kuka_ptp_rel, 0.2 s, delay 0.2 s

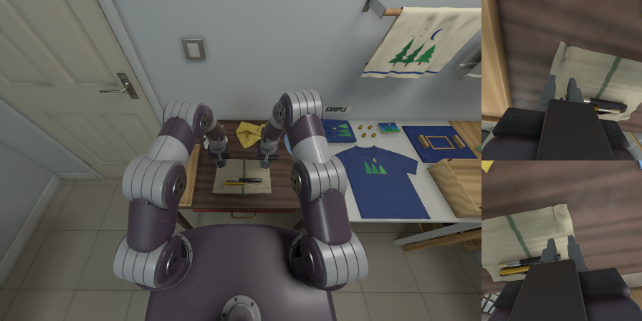R joints -10 62 -2 97 -2 22 13, 489 -116 839, 1 -1 -100, -2 -100 1, 24. L joints -12 48 28 76 -1 27 12, 495 96 839, 2 0 -100, -1 -100 0, 24. Torso joints 754. Base. Head 0 57. Camera 13 0 1616, 54 0 -84, 0 -100 0

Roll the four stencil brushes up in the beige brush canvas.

R: PTP_REL {A1 -0.56, A2 -3.28, A3 2.17, A4 5.47, A5 -0.82, A6 -4.32, A7 1.41}
R: GRIP(27.0)
L: PTP_REL {A1 -0.80, A2 -3.93, A3 2.65, A4 5.04, A5 -0.20, A6 -3.74, A7 1.00}
L: GRIP(26.9)
